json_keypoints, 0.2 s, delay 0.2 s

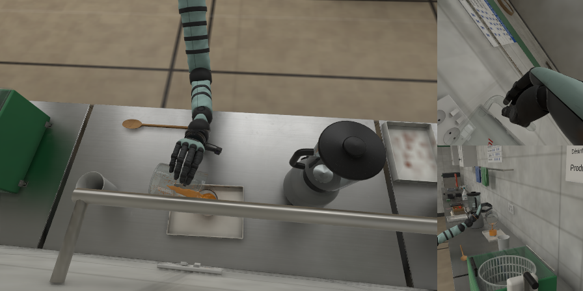R 735 80 289, 98 -18 4, 0 24 97, 3, tips 16 37 124, 21 56 125, 5 55 125, -11 54 121, -29 51 109. Base. Camera 900 199 880, -41 -7 -91, -8 100 -4
{"arm": {"points": [617.4, 101.9, 284.1, 735.2, 77.1, 277.9, 735.2, 82.6, 300.5], "thumb": [15.7, 37.3, 123.8], "index": [21.3, 56.4, 125.3], "middle": [5.0, 54.6, 125.3], "ring": [-11.4, 54.0, 121.0], "little": [-28.9, 51.2, 108.5]}, "base": [0.0, 0.0, 0.000]}

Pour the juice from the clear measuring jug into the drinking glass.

{"arm": {"points": [620.6, 120.0, 285.7, 738.5, 95.7, 281.3, 738.9, 102.6, 300.1], "thumb": [18.8, 68.3, 108.8], "index": [20.2, 39.1, 117.5], "middle": [5.0, 45.3, 120.9], "ring": [-11.4, 53.1, 120.6], "little": [-31.8, 50.3, 108.9]}, "base": [-0.1, 0.2, 0.000]}
